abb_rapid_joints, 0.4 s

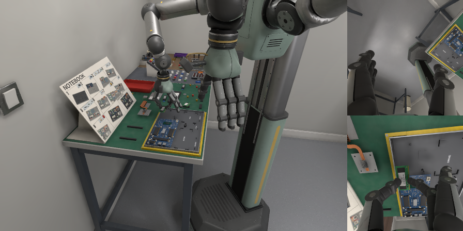R joints 78 39 -109 120 -72 -21 19, 372 -166 80, 0 -1 -100, -86 51 0, 12, tips 0 -18 144, 23 84 143, 0 12 145, -23 78 145. L joints 150 65 -138 128 -84 22 -126, 396 361 359, 0 1 -100, 1 -100 -1, 126, tips 0 76 145, 23 -74 147, 0 -74 147, -23 -74 147. Torso joints 889. Base. Camera 647 771 620, -28 -81 -52, -94 33 0
T_ROB_R: MoveAbsJ [77.7,39.1,-108.5,119.9,-71.8,-21.2,19.4], vmax, fine, tool0;
T_ROB_R: g_MoveTo 12.3;
T_ROB_R: Set_thumb [0.0,-17.7,144.0];
T_ROB_R: Set_index [23.0,84.2,143.0];
T_ROB_R: Set_middle [0.0,12.3,145.4];
T_ROB_R: Set_ring [-23.0,78.0,145.2];
T_ROB_L: MoveAbsJ [150.1,65.4,-138.3,128.1,-83.8,21.9,-125.7], vmax, fine, tool0;
T_ROB_L: g_MoveTo 126.1;
T_ROB_L: Set_thumb [0.0,75.7,144.9];
T_ROB_L: Set_index [23.0,-74.0,146.6];
T_ROB_L: Set_middle [0.0,-74.0,146.6];
T_ROB_L: Set_ring [-23.0,-74.0,146.6];
Set_torso [889.4];
Set_base [0.0,0.0,0.0];

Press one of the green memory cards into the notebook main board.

T_ROB_R: MoveAbsJ [79.7,24.0,-107.7,106.3,-71.6,-15.1,21.8], vmax, fine, tool0;
T_ROB_R: g_MoveTo 0.0;
T_ROB_R: Set_thumb [0.0,-12.0,141.7];
T_ROB_R: Set_index [23.0,88.8,139.8];
T_ROB_R: Set_middle [0.0,3.9,142.3];
T_ROB_R: Set_ring [-23.0,78.0,145.3];
T_ROB_L: MoveAbsJ [150.3,65.5,-138.3,128.1,-84.0,22.0,-125.7], vmax, fine, tool0;
Set_base [0.0,0.1,0.0];
